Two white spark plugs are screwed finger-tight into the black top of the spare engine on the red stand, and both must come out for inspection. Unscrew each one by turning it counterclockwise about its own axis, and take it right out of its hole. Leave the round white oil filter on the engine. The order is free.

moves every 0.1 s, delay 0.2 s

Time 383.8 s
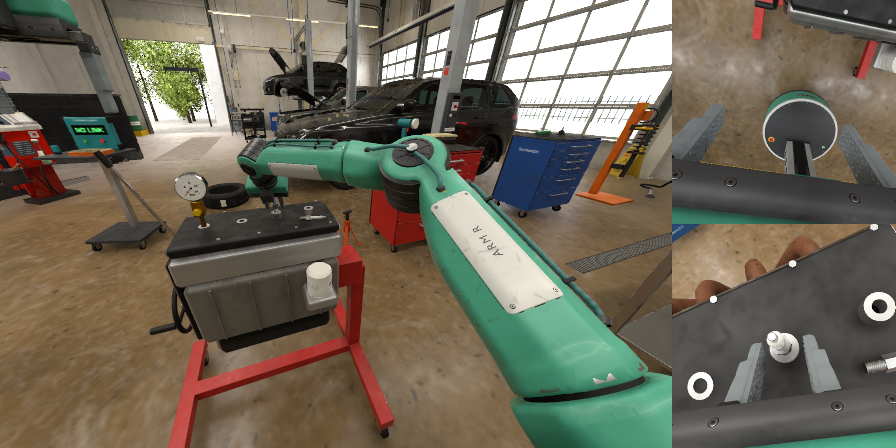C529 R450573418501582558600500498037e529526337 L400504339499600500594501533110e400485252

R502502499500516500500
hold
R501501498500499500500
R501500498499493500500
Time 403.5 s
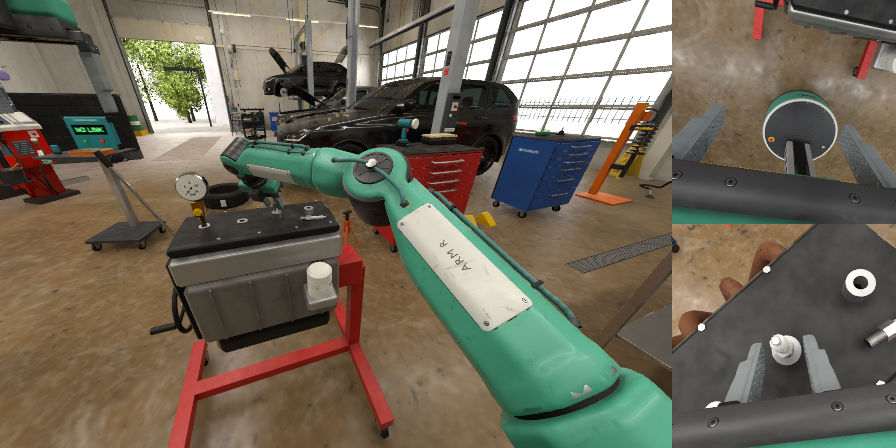C529 R450573419518582555595500469037e515531333 L400504338500600500594501533110e401485252

R502500498500499500500
R501499498500493500500
R501498497500486500500e523484507
R501497497500478500500
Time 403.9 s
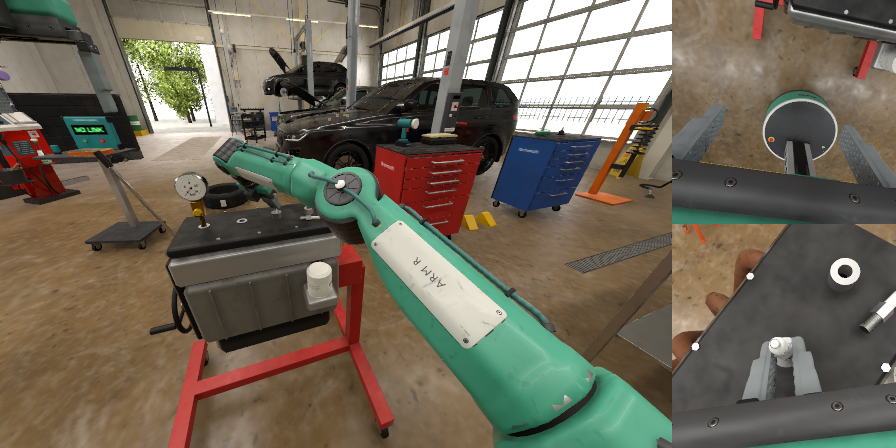C529 R450574419525582552590500456016e508536330 L400504338500600500594501533110e401485252

R501496496500470500500
R502496495499464500500
R502495495499461500500e550493513
R503495495499460500500e545501513
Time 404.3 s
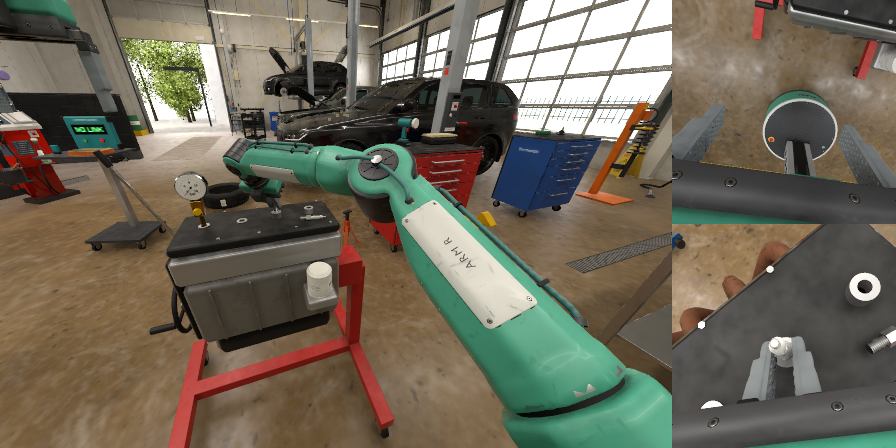C529 R450574419508582557599500485016e523528335 L400504338500600500594501533110e401485252

R503494495500459500500e541511514
R503494495500459500500e535519513
R504494495500459500500e527524512
R504493496500459500500
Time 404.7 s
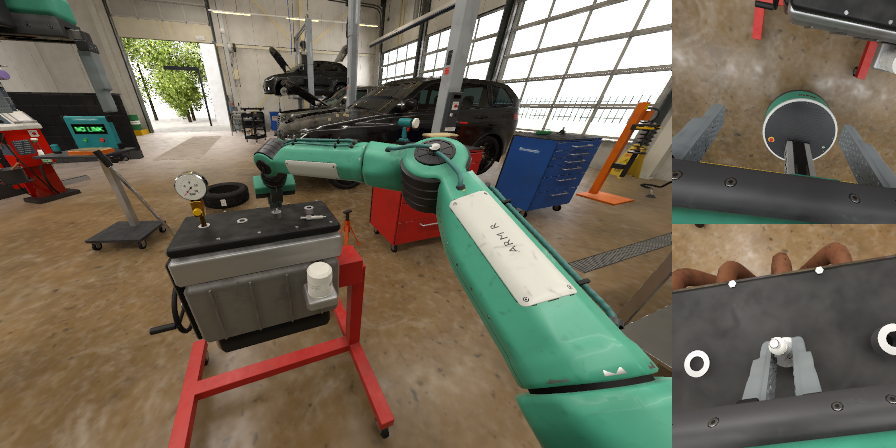C529 R450574418475582552590500543016e543527340 L400504338500600500594501533110e401485251

R505493497500460500500 L501499497
R505493497501461500500
R504494498501462500500
R503495499501466501500
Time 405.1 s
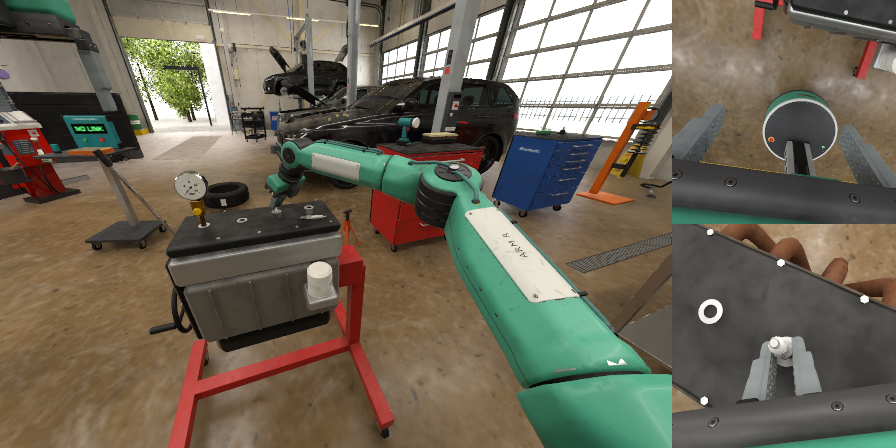C529 R450574418451582528551501586016e551538345 L400504338500600500594501533110e401485251

R503495499501473501500
R503496499501482501500
R503496499501490501500
L502498498
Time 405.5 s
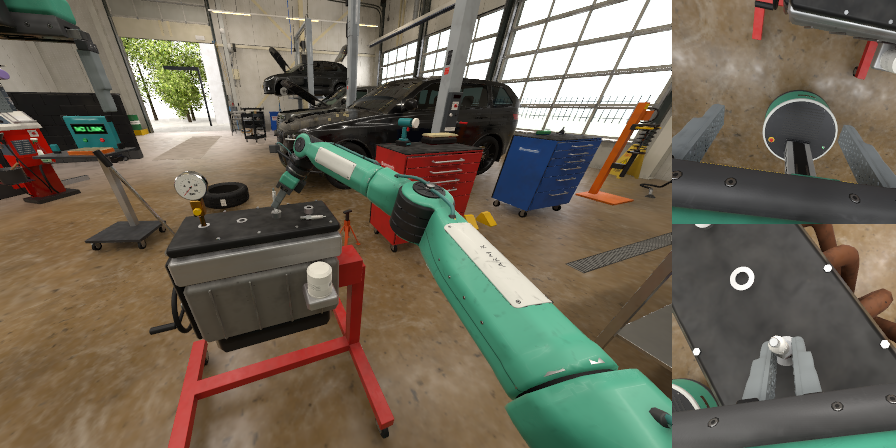C529 R450573418443582502504500600016e539546346 L400504338500600500594501533110e401485251

R503497499500499501500
hold
L502500499
hold
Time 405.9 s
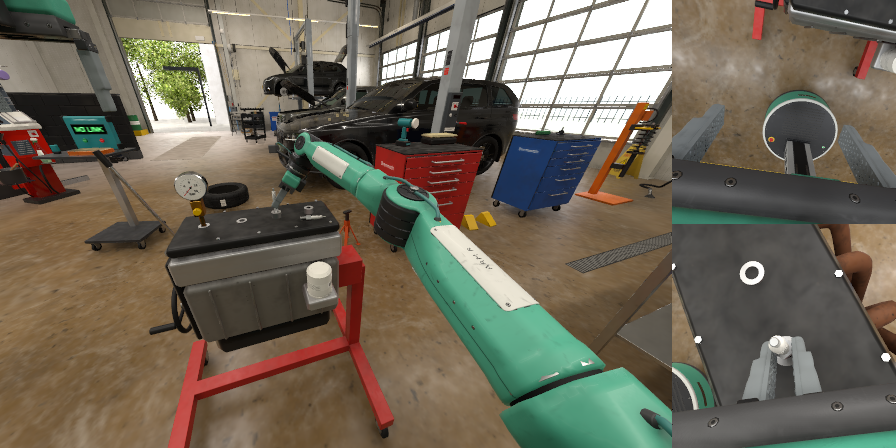C529 R449573418443582496494500600016e533547344 L400503338499600500594501533110e401485251

R503497500501502501521
R503498500501504501500
R504499499500511500500e520497504
R504499497499520500500e534494505
